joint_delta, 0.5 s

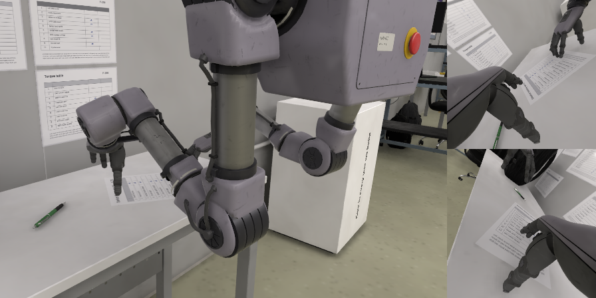R joints 11 -1 100 40 -90 -60, 488 -136 773, 6 13 -99, 38 91 14, 96, tips 15 -12 123, 26 105 124, 5 106 125, -16 106 122, -40 102 103. L joints -4 -6 127 20 -81 -26, 447 170 847, 15 -15 -98, -86 47 -20, 96, tips 15 12 123, 26 -105 124, 5 -106 125, -16 -106 122, -40 -102 103. Torso joints 418. Base. Camera -327 584 1177, 68 -67 -29, -69 -72 4

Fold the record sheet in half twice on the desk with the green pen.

R499500501499499500500r500500500 L499500501501500500500 B542514438
